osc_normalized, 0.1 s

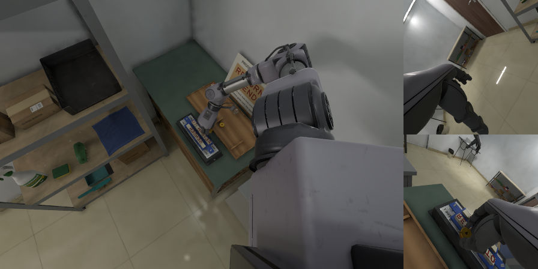R 182 -472 887, 1 0 -100, 46 89 1, 20, tips 19 24 125, 22 61 125, 5 55 125, -12 43 55, -28 40 51. L 276 281 933, -1 34 -94, -92 -37 -12, 96, tips 15 12 123, 26 -105 124, 5 -106 125, -16 -106 122, -40 -102 103. Base. Head -83 66. Camera 167 -59 1751, 5 -40 -91, -99 -12 0

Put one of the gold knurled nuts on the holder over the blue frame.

[-0.011, 0.049, 0.001, 0.001, -0.006, 0.150, 0.90, 0.000, 0.000, 0.000, 0.000, 0.000, 0.000, 0.000, 0.000, 0.000, 0.000, 0.000, 0.000, 0.000, 0.000, 0.000, 0.000, 0.000, 0.000, 0.000, 0.000, 0.000, -1.00, 0.000, 0.000, 0.000, 0.000, 0.000, 0.000, 0.000, 0.000, 0.000, 0.000, 0.000, 0.000, 0.000, 0.000, 0.000, 0.000, 0.000, 0.000, 0.000, 0.000]
